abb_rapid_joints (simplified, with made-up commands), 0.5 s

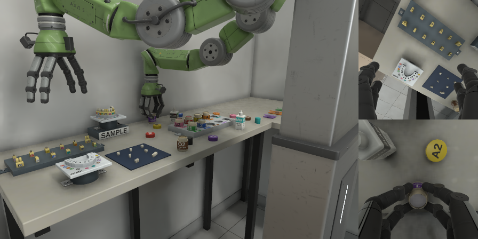R joints -10 31 6 54 143 112 64, 599 -102 37, 0 0 -100, 0 100 0, 13, tips 18 -15 145, 18 14 146, -18 15 146, -18 -15 146. L joints 26 -34 90 59 115 154 -150, 401 352 207, 0 0 -100, 52 -85 0, 126, tips 18 74 147, 18 -74 147, -18 -74 147, -18 74 147. Torso joints 831. Base. Camera -251 579 304, 68 -69 -26, -71 -71 1
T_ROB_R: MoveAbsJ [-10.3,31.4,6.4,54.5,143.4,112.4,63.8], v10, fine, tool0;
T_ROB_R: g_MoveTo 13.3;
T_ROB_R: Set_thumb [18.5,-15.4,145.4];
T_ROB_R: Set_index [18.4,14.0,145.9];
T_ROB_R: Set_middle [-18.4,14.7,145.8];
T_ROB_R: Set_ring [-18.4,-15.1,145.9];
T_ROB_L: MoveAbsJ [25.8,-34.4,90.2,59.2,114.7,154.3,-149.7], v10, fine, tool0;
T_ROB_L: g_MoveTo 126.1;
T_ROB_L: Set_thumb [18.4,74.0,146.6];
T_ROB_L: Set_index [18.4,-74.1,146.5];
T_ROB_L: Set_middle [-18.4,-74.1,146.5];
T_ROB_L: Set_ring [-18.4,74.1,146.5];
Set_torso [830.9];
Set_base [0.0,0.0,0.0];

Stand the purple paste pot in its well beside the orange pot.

T_ROB_R: MoveAbsJ [-10.3,29.9,8.6,56.5,141.3,116.4,61.6], v30, fine, tool0;
T_ROB_R: g_MoveTo 0.0;
T_ROB_R: Set_thumb [18.4,-4.1,141.3];
T_ROB_R: Set_index [18.4,-3.6,138.3];
T_ROB_R: Set_middle [-18.4,-1.9,138.6];
T_ROB_R: Set_ring [-18.4,3.4,138.2];
T_ROB_L: MoveAbsJ [25.8,-34.5,90.2,59.2,114.6,154.3,-149.7], v10, fine, tool0;
Set_base [0.1,0.0,0.0];
